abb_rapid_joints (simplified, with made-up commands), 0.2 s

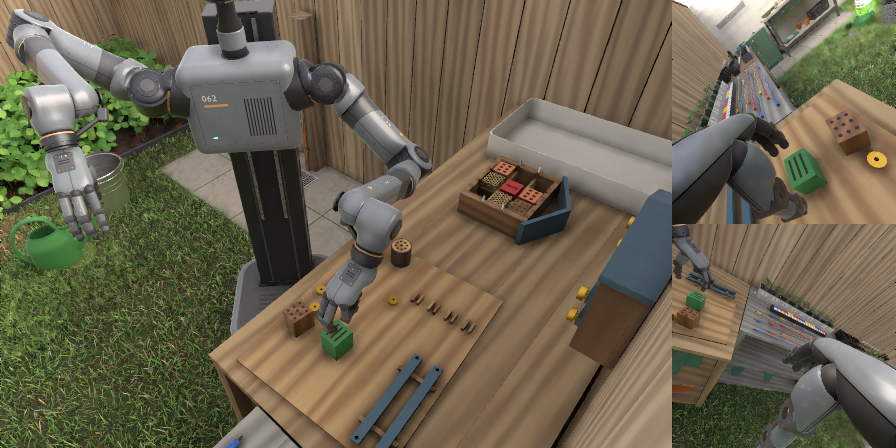R joints 51 126 -33 143 108 -46 28, 452 -260 323, 0 1 -100, 94 34 1, 96, tips 17 -13 122, 29 106 123, 6 107 125, -18 107 121. L joints 23 46 -15 109 62 -77 -10, 584 224 120, -2 0 -100, -72 70 2, 66, tips 17 -5 124, 27 -88 125, 6 -88 125, -13 -40 66. Torso joints 631. Base. Camera 1196 233 946, -73 -1 -68, 3 100 -5
T_ROB_R: MoveAbsJ [51.0,125.7,-33.4,143.2,108.5,-46.2,28.3], v10, fine, tool0;
T_ROB_R: g_MoveTo 96.0;
T_ROB_R: Set_thumb [16.8,-12.7,121.9];
T_ROB_R: Set_index [29.1,106.0,123.5];
T_ROB_R: Set_middle [5.6,107.0,124.6];
T_ROB_R: Set_ring [-18.0,106.8,121.1];
T_ROB_L: MoveAbsJ [23.1,45.8,-15.1,109.0,61.7,-76.9,-10.1], v10, fine, tool0;
T_ROB_L: g_MoveTo 66.3;
T_ROB_L: Set_thumb [16.8,-5.3,123.7];
T_ROB_L: Set_index [27.3,-88.2,124.9];
T_ROB_L: Set_middle [5.6,-88.0,124.8];
T_ROB_L: Set_ring [-13.1,-40.2,66.3];
Set_torso [631.0];
Set_base [0.0,0.0,0.0];

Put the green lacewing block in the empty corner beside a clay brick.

T_ROB_R: MoveAbsJ [51.1,125.8,-33.4,143.3,108.6,-46.3,28.3], v10, fine, tool0;
T_ROB_L: MoveAbsJ [25.1,43.5,-18.2,104.8,61.6,-74.4,-14.5], v150, fine, tool0;
T_ROB_L: g_MoveTo 66.6;
T_ROB_L: Set_thumb [17.2,-4.6,123.7];
T_ROB_L: Set_index [27.6,-88.3,124.8];
T_ROB_L: Set_middle [5.6,-88.1,124.8];
T_ROB_L: Set_ring [-13.2,-40.2,66.4];
